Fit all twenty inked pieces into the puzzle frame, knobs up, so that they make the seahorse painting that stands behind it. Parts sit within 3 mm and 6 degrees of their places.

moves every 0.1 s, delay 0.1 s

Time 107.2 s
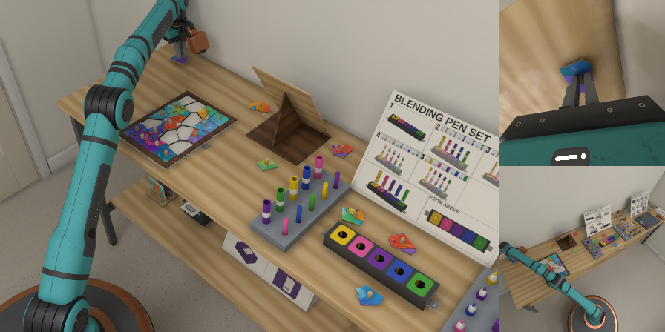C544 R433762681500600500578500563011

R504475443500486500500
R505484436500481499500
R506493433500477499500
R506496432500476499500
R506497432500475500500
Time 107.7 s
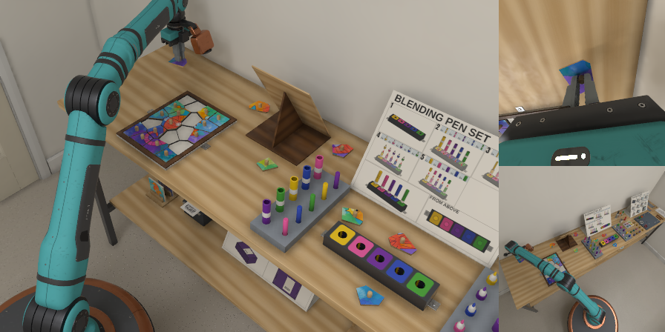C544 R435753661500600500565500576011

R506498432500476500500
R506498432500476500500
R505498432500476500500
R505497431499476499500
R505497431499476499500
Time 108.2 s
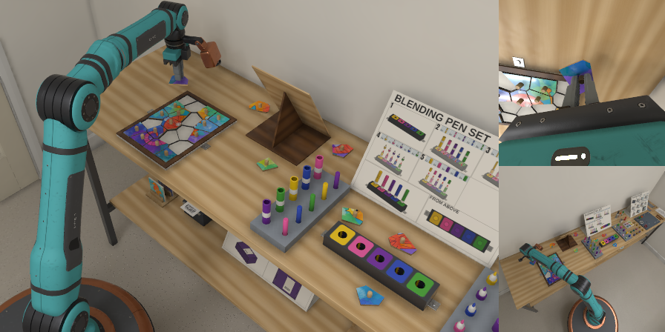C544 R437753628500600501528499596011

R505498432500476499500
R506498432500476500500
R506498432500476500500
R506498432499476500500
R505498432499476500500
